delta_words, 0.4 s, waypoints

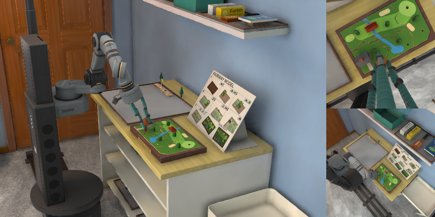R -88 885 1894, 37 93 5, 61 -20 -76, 33. Base. Camera 975, 0 39 92, 100 0 0

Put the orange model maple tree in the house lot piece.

R down 9 near 1 tipaway 0 close 5 B500500500
